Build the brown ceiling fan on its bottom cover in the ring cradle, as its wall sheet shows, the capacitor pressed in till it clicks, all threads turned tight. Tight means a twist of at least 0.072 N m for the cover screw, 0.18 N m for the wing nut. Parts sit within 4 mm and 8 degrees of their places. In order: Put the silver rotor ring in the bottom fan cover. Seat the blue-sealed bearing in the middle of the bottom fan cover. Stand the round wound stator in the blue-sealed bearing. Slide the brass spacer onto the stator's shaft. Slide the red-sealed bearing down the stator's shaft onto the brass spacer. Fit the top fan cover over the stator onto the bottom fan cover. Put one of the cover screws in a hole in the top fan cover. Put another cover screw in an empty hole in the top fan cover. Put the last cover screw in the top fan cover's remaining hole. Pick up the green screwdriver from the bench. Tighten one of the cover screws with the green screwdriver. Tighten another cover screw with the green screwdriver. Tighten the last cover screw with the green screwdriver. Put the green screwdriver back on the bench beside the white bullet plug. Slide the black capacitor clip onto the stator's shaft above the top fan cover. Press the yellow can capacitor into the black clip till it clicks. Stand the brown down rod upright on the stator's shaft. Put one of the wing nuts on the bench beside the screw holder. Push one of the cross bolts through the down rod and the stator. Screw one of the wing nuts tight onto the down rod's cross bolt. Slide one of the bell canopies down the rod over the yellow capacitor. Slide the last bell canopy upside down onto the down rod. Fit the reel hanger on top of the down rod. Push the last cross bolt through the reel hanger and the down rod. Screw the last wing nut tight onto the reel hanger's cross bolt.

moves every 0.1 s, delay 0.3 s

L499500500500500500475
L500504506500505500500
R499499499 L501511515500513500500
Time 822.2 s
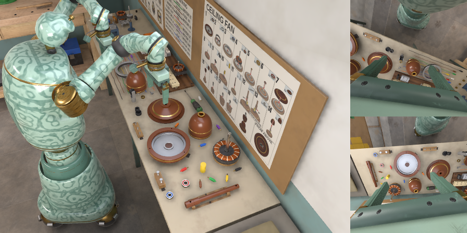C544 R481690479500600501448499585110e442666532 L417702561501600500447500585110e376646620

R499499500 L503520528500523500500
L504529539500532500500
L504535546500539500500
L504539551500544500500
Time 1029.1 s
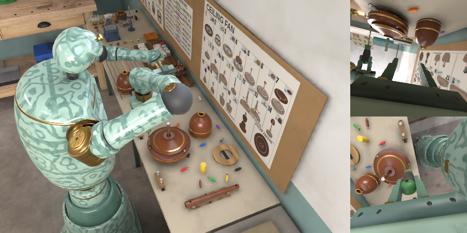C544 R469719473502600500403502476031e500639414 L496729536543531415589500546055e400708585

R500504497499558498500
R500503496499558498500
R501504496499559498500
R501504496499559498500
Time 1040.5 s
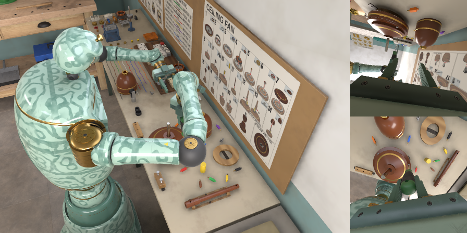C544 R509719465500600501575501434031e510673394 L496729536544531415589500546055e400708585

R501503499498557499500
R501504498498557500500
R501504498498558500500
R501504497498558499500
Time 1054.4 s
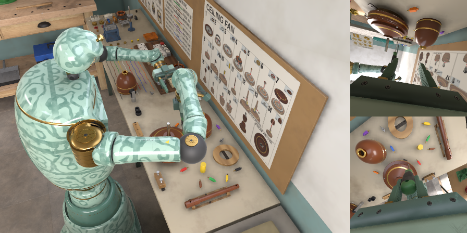C544 R509717466502600498521497402031e510675397 L496729536543531415589500546055e400708585

R499500499499446501500e500507501
R499499499499446501500e500502500
R500499499499450501500e500500500
R500499500500468501500
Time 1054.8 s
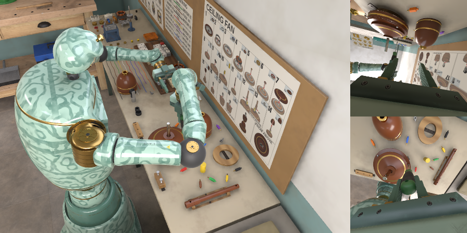C544 R509717466502600498589498454031e510682399 L496729536543531415589500546055e400708585

R500500500500488501500
R499499500500498500500
hold
hold
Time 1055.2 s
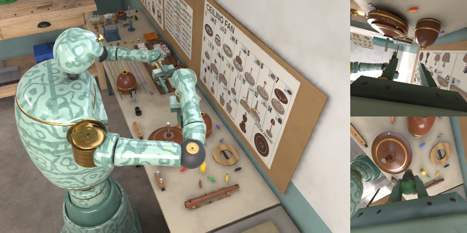C544 R509717466502600498600498509031e510683399 L496729536543531415589500546055e400708585

hold
R499502498
R498506497
R498507497
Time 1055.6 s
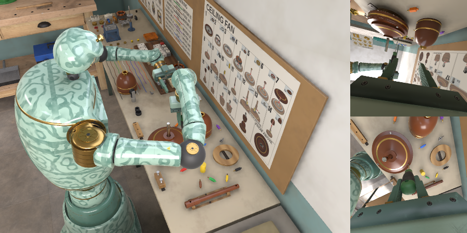C544 R509717466502600498599498511031e510683399 L496729536543531415589500546055e400708585

R499506498
R500505499500512499500
R499505500500532499500
R500505500500548499500
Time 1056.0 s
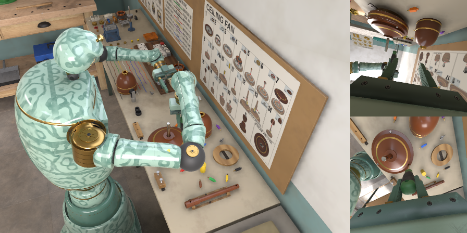C544 R508719465502600499599498510031e510685398 L496729536543531415589500546055e400708585

R500505500500554499500
R500505500500556499500
R500504499500556499500
R501504499500555499500
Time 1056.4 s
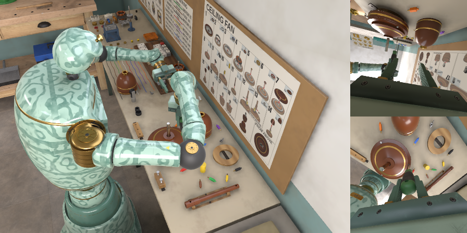C544 R508719466502600499593497463031e510681397 L496729536543531415589500546055e400708585

R501504499500555499500
R501504499500556499500
R501504499500556499500
R501505498499555499500
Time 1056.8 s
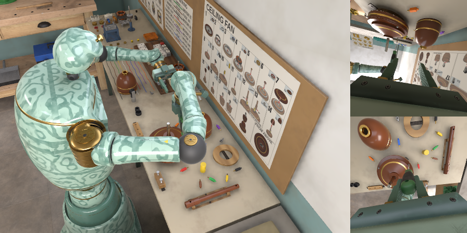C544 R508719466502600499539498408031e510672395 L496729536543531415589500546055e400708585

R501505498499555499500
R501504498499555498500
R501504497499556499500
R501505497499556499500
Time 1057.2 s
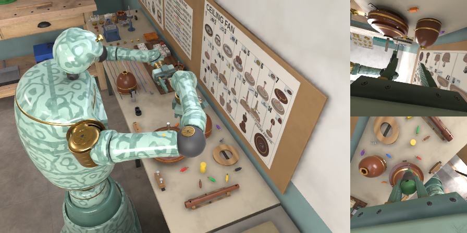C544 R508719466502600500462500407031e509664395 L496729536544531415589500546055e400708585

R500505497499555499500
R500505497499555498500
R500504496499556499500
R501504496499556499500
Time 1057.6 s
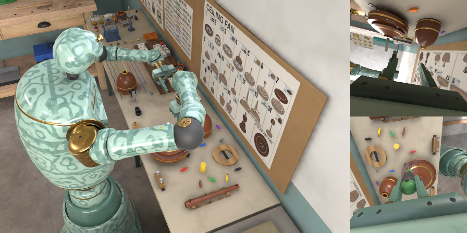C544 R509719466502600500407502462031e508656395 L496729536544531415589500546055e400708585

R500505497498555499500
R500505497498555499500
R500505496499556499500
R500505496499556499500
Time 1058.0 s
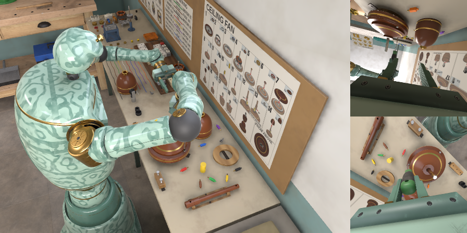C544 R509719466502600500408502539031e505648396 L496729536543531415589500546055e400708585

R500505496499555499500
R500504497498555498500
R500504497498555498500
R500505497498556498500
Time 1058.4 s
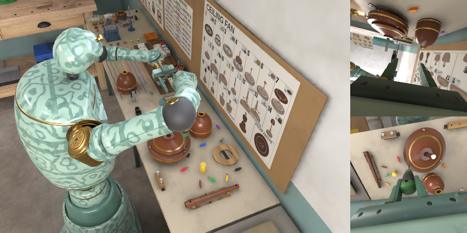C544 R509719466502600500463500593031e501640399 L496729536543531415589500546055e400708585

R500505496499556498500
R501504496499556498500
R501504496498555498500
R501505497498555498500
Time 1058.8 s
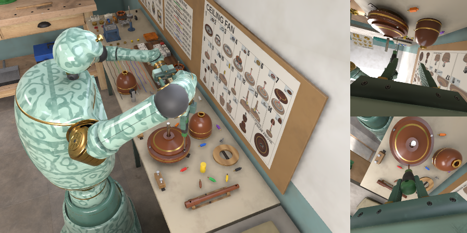C544 R508719466502600500540499592031e496631403 L496729536544531415589500546055e400708585

R500504497498555497500
R501504497498544498500
R502504497497523499500
hold
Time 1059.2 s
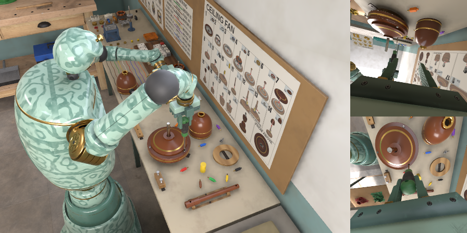C544 R508719466501600500593499537031e490624409 L496729536543531415589500546055e400708585

hold
hold
R501499496
R501494496497497498500
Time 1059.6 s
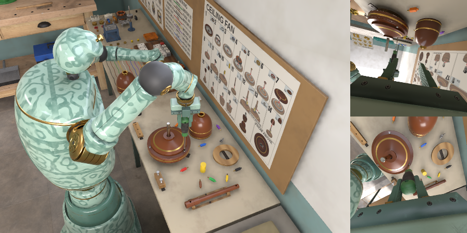C544 R508719466500600500600500508031e486620413 L496729536543531415589500546055e400708585

R500494497497479499500e508505491
R499496499497458500500e523520480
R500499500499448502500e527526476
R501500500499446502500e527531476
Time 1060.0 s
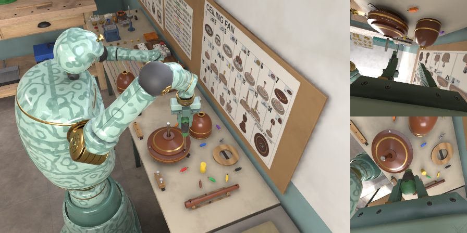C544 R508718466501600499599499512031e485620413 L496729536543531415589500546055e400708585

R500500500499446502500
R500500500499446502500
R500500501499446502500
R499500501499446502500
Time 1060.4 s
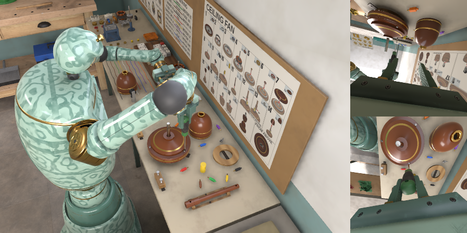C544 R508717465502600497564501576031e495629404 L496729536543531415589500546055e400708585

R499500500499446503500
R499499500499446503500
R500500500499446502500
R500500501499446502500
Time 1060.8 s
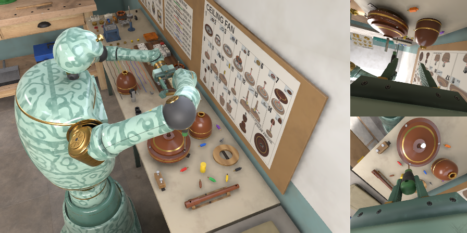C544 R508717466502600497492503600031e501639399 L496729536543531415589500546055e400708585

R499500501499446502500
R499499501499446502500
R499500500499446502500
R499500500499446502500
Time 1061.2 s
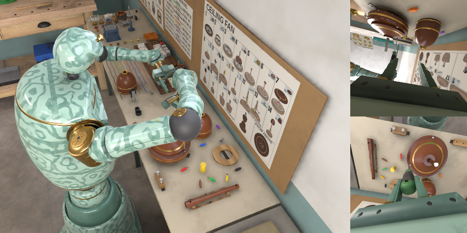C544 R509717466502600498424503565031e505648397 L496729536543531415589500546055e400708585

R499500500499446502500
R499499501499446502500
R499499501499446502500
R499499500499446501500
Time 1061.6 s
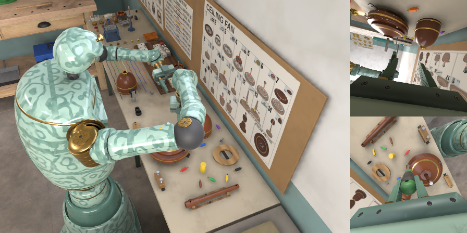C544 R509717466502600498400502492031e508656396 L496729536543531415589500546055e400708585

R499500500499446501500
R499500500499446502500
R499500500499446502500
R499499500500446502500
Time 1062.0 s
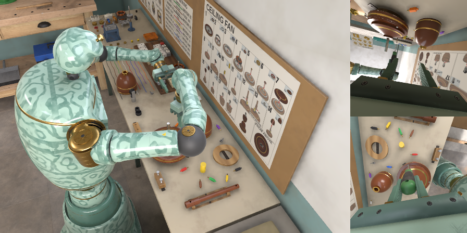C544 R509717466502600497435499424031e509664396 L496729536543531415589500546055e400708585

R499499500499446502500
R499499500499446501500
R499500500499446501500
R499500500499446502500
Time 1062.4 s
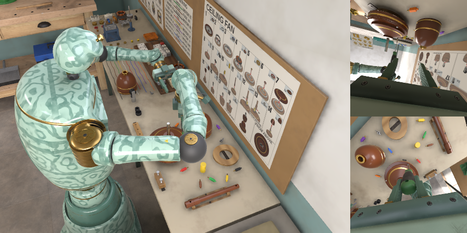C544 R508717466501600498517497402031e510673396 L496729536543531415589500546055e400708585

R500499499499445502500
R500499500499446502500e500513502
R499500500499446501500e500507501
R499500500499450501500e500502500
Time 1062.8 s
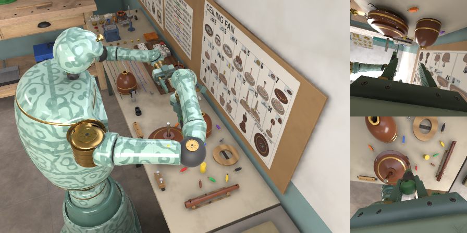C544 R508717466502600497576497435031e510679398 L496729536543531415589500546055e400708585

R499499499500468501500
R499499499500487501500
hold
R500499500
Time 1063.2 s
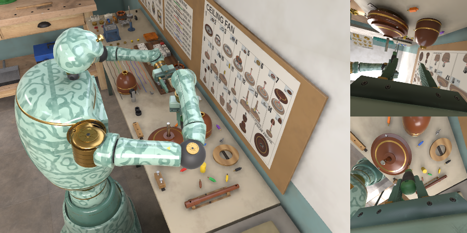C544 R508717466502600498600498502031e510682398 L496729536544531415589500546055e400708585

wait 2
R500500500
R500504500
R500507500
R499507499
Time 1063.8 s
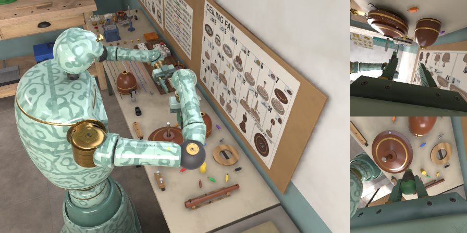C544 R508717465502600498600499507031e510683398 L496729536543531415589500546055e400708585

R500505500500504499500
R500505500500523499500
R500505500501544499500
R500505500501555498500
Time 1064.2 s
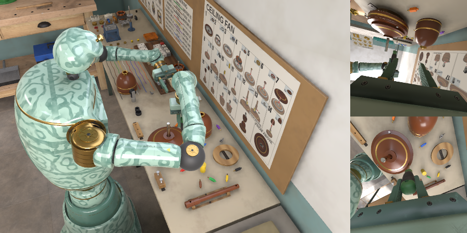C544 R508719465502600498600499507031e510684398 L496729536543531415589500546055e400708585

R500504500501558498500
R500504500500559498500
R500504500500559498500
R501504500500558498500
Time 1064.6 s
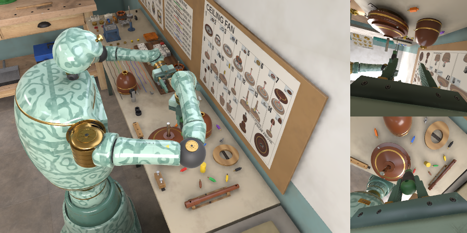C544 R508719466502600498586498448031e510679397 L496729536543531415589500546055e400708585

R501505500500558498500
R502505499500558498500
R502504499500558498500
R502504498501559498500
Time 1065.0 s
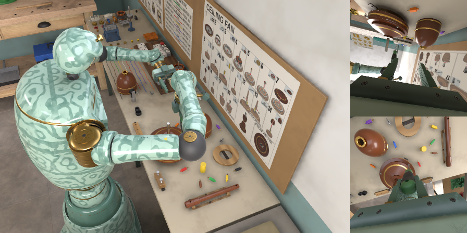C544 R508719467502600498519498402031e510670396 L496729536544531415589500546055e400708585

R502504498500559498500
R502504498500558498500
R502504498500558498500
R501504497500558498500
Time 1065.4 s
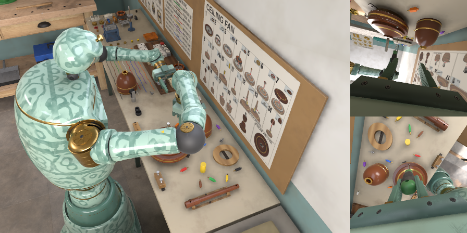C544 R509719467501600499432500426031e508659396 L496729536543531415589500546055e400708585

R501505497500559498500
R501504497499559498500
R501504498499558498500
R501504497499558498500
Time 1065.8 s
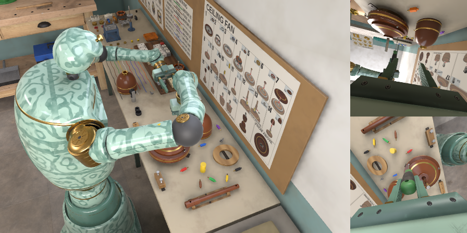C544 R509719467501600499401501490031e507653396 L496729536544531415589500546055e400708585

R501505497499558497500
R501504497499559497500
R501504497499559498500
R501505497499558498500
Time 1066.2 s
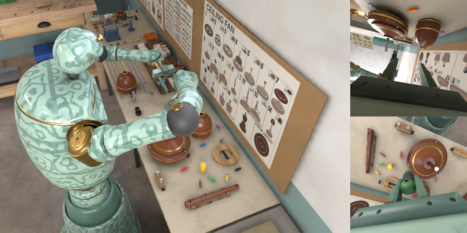C544 R509719466501600499425501566031e504645398 L496729536544531415589500546055e400708585

R501505496499558497500
R500504496499559497500
R501504497499559497500
R501504497499558497500
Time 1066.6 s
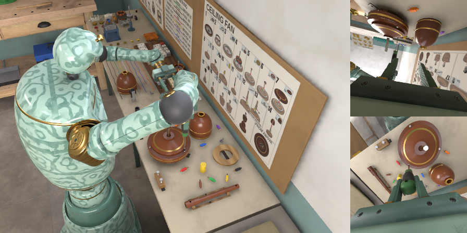C544 R509719466501600499499501600031e499636402 L496729536543531415589500546055e400708585

R501505497499558497500
R501504497498559497500
R501504497498555497500
R501504497498535497500
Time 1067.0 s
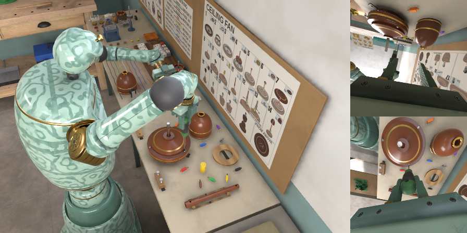C544 R508719466500600500573500569031e493628406 L496729536543531415589500546055e400708585

R501504497498514497500
hold
hold
R502497498499500500500
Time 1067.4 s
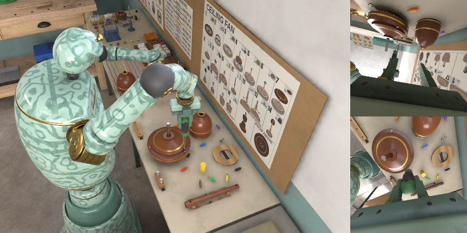C544 R508719466500600500599500514031e487621413 L496729536544530415589500546055e400708585

R503494497498497499500
R502494497497479499500e510508490
R499497499498458501500e522520480
R500500500499448502500e528529475
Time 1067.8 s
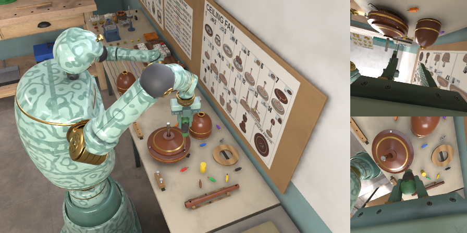C544 R509718466500600499599500514031e486621412 L496729536543531415589500546055e400708585

R501500501500446502500
R500500501500446502500e524534479
R499499501500446503500
R500500500499446502500
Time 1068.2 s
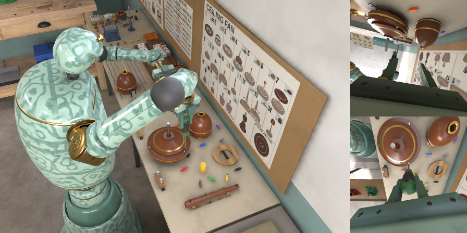C544 R509717466502600497575501566031e493628406 L496729536543531415589500546055e400708585

R500500501499450502500
R499500500499468501500
R499500500500488501500
R499500500500498500500
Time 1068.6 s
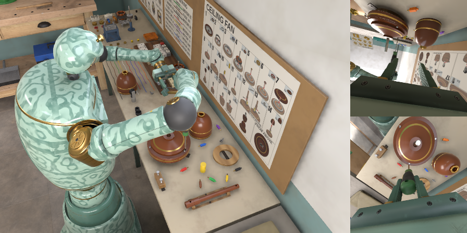C544 R509717466502600498507502600031e501640399 L496729536543531415589500546055e400708585

hold
hold
hold
R499502500
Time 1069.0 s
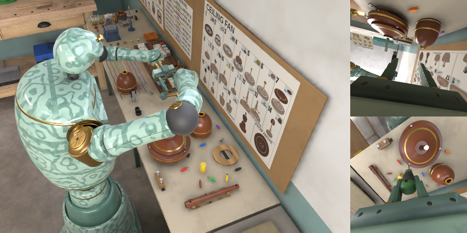C544 R509718466501600498487502599031e503643398 L496729536543531415589500546055e400708585

R498506502
R498507502
R498507501
R499506500501512500500
R499505500502533500500
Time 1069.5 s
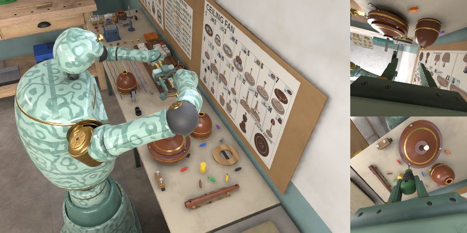C544 R509718466502600497487503599031e503643399 L496729536543531415589500546055e400708585

R499505500502550499500
R499504500502556498500
R499504500502556498500
R499504499502556498500
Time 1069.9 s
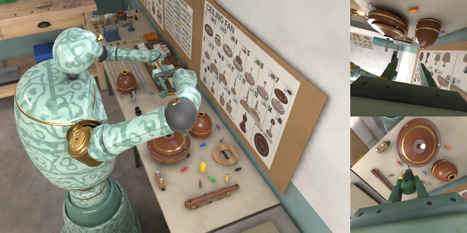C544 R509718466502600497508503600031e502641401 L496729536543531415589500546055e400708585

R499502499501557498500
R498503499500556498500
R500502499500544498500
R501502499499524499500
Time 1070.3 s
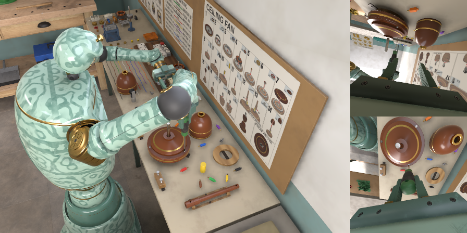C544 R508719467501600498577501564031e497633404 L496729536543531415589500546055e400708585

R501502499499508499500
hold
hold
hold
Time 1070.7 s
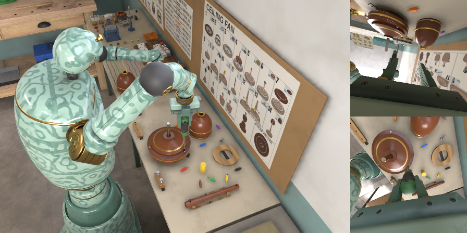C544 R508719467501600499599499510031e486621415 L496729536544530415589500546055e400708585

R500496499500500500500
R501492497500496500500
R500493498500478500500e511507484
R499497499499458501500e526523474
